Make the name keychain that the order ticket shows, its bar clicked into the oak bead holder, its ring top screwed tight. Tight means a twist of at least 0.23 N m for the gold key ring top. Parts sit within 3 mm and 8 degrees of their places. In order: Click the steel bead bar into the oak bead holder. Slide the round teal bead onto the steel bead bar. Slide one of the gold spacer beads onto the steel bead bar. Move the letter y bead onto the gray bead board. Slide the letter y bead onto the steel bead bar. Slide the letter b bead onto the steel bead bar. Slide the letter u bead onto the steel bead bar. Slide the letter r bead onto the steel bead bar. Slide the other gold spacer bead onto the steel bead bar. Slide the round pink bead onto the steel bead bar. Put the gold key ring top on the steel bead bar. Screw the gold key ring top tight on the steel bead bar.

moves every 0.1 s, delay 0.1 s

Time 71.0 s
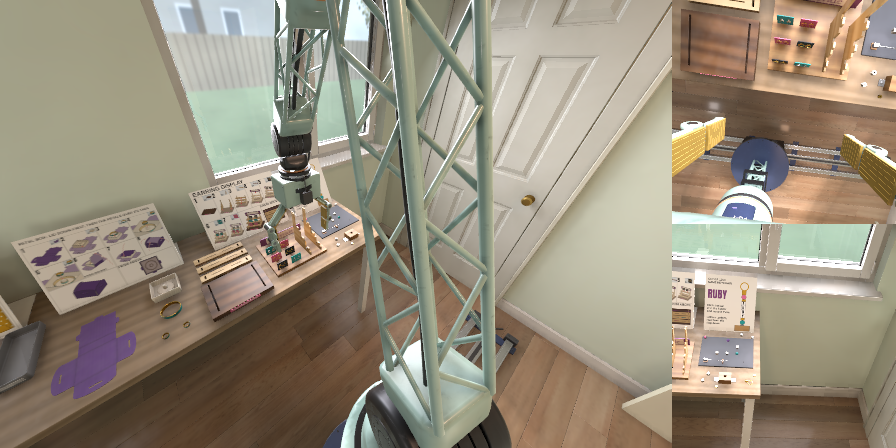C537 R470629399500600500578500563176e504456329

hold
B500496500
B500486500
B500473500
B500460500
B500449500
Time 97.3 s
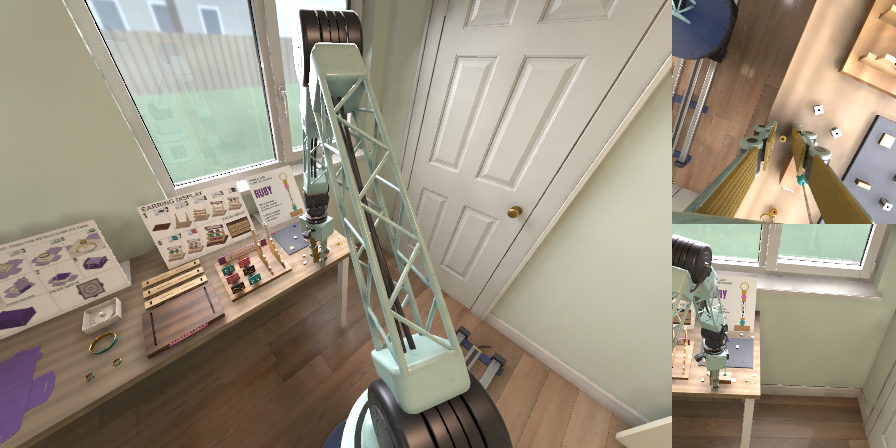C537 R479693435500600500419500558026e494500390

R500500500500500500474
hold
hold
hold
hold
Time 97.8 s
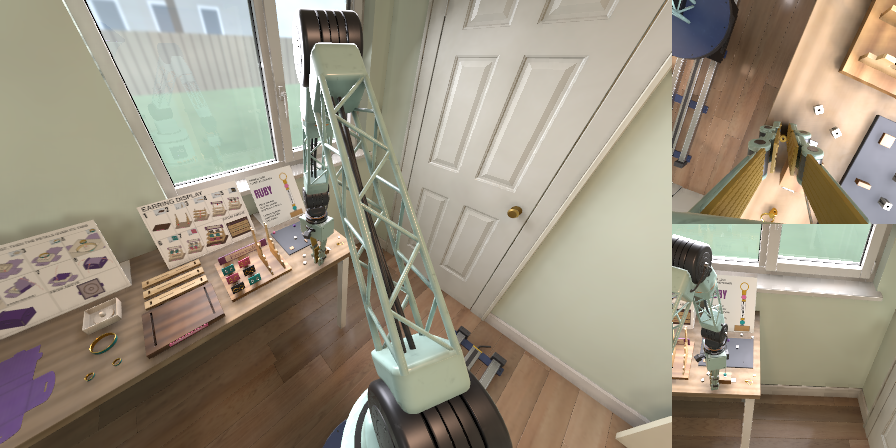C537 R479693435500600500419500558011e494500390

hold
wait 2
R500485501
R500469501
R500452503
R500448506
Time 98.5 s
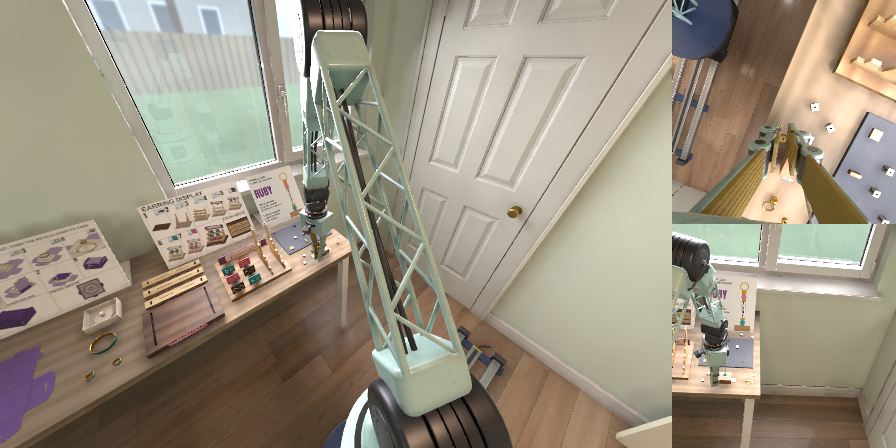C537 R479684436499600501419499558010e495496386

R500446512
R500450518
R499461525
R499473527
R499487524499500499500
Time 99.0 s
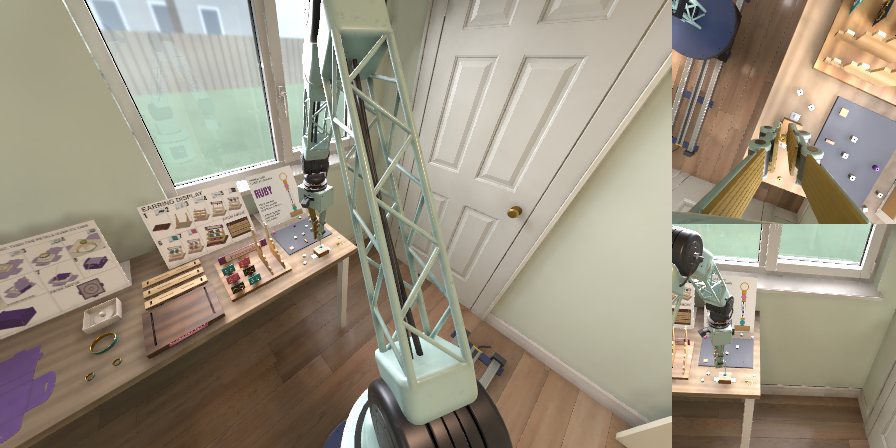C537 R478660444499600500419499558010e500483374

R499498517
R499503509
hold
R500500500
hold
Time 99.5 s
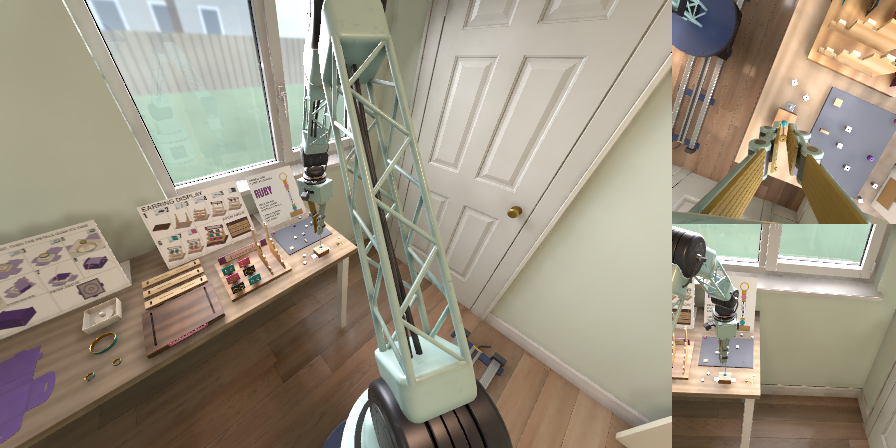C537 R478658450500600499419501558010e501485376

hold
R500504500
R500508501
R500513501
R500515500
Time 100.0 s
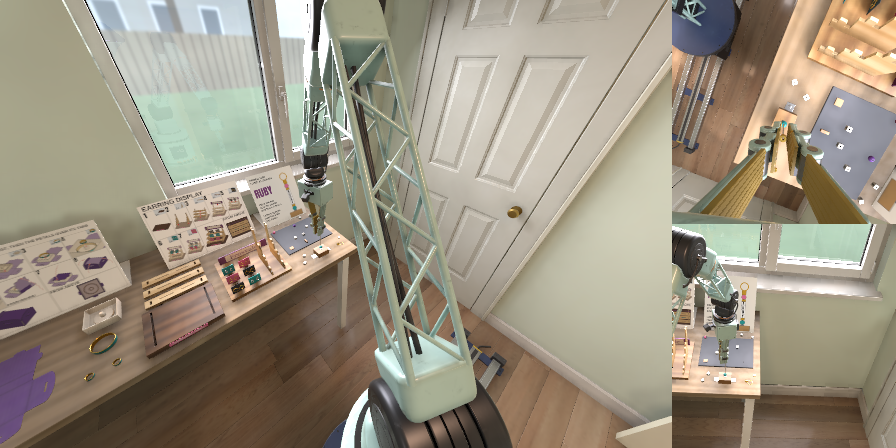C537 R478660450500600499419501558010e500485377

R500522500501500501500
R500529500
R500534500
R500534500
R500527500
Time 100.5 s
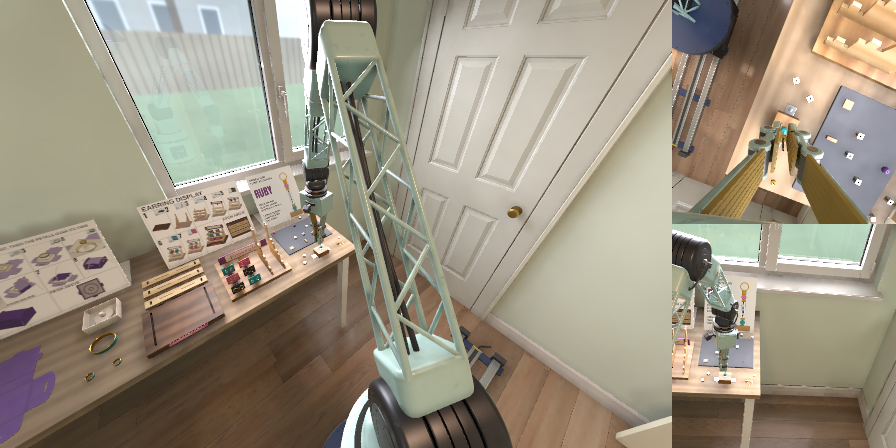C537 R478674450500600499419500558010e499492384

R500520500
R500510500
hold
hold
R500500500
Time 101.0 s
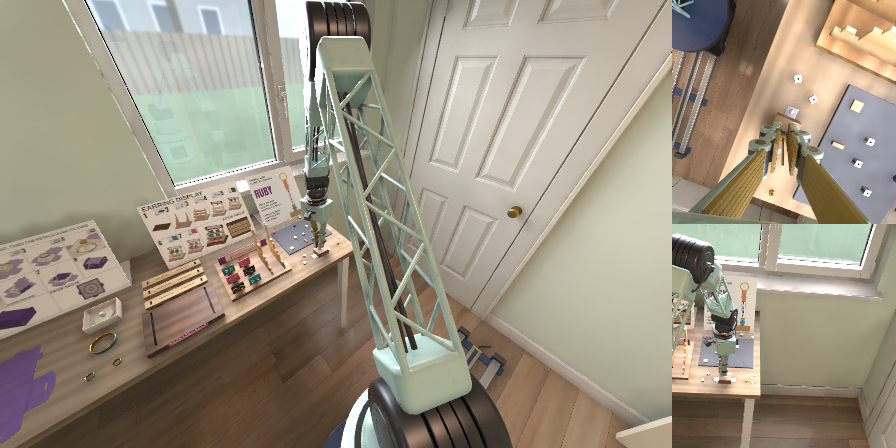C537 R478681450500600500419500558010e497498389

R500500500500501500515
hold
R500500500
hold
hold
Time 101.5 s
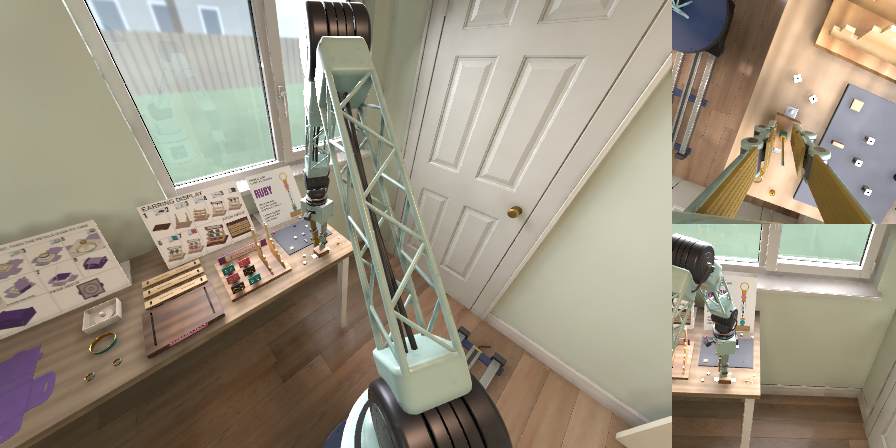C537 R478681450499600500419499559026e497498389

hold
R500486500
R500470500
R500454500
R500449502500500500494
R498451507499502499500
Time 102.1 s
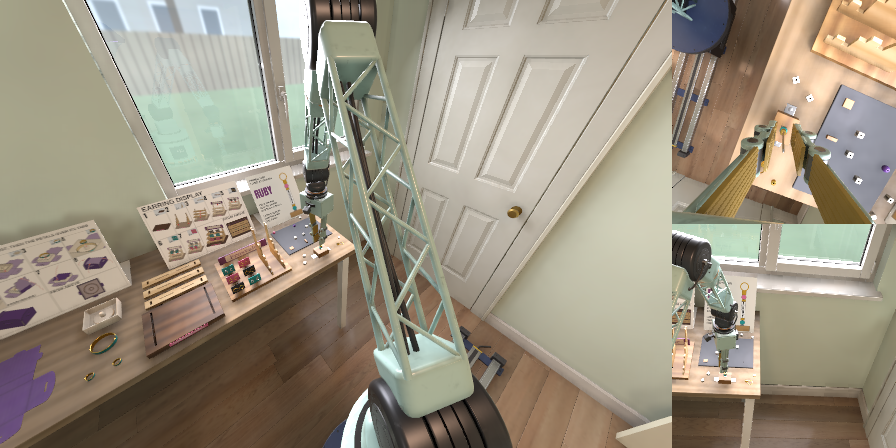C537 R478670450499600501419499559026e499491382

R496456514499505499500
R493469526498509500500
R492479536499512500500
R489493545499516500500
R487502548500518500500
